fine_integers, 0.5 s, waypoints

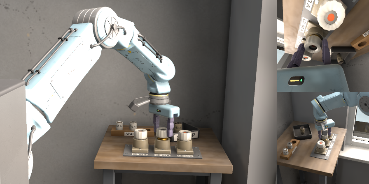R 596 -317 72, 0 -1 -100, 74 68 0, 50. Camera -555 -280 414, 98 3 -19, 3 -100 2
59601,-31707,7223,12631,28733,-96,4989

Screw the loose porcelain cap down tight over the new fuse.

57040,-31009,7253,-5304,31036,-79,4988
